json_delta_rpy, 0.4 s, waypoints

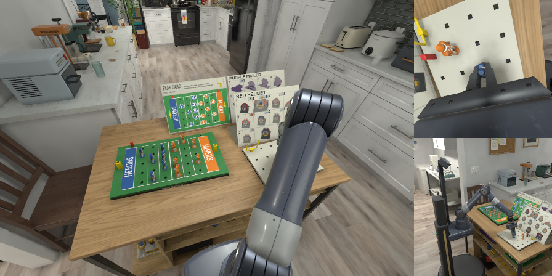R 455 -398 61, 3 -34 -94, -100 -7 -1, 14. Base. Head -14 44. Camera 21 132 726, 70 -18 -69, -25 -97 0

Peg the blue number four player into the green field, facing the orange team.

{"arm": {"position": {"x": 3.4, "y": 8.1, "z": 47.7}, "rotation": {"roll": 0.3, "pitch": 0.2, "yaw": 2.0}, "grip": 0.00}}
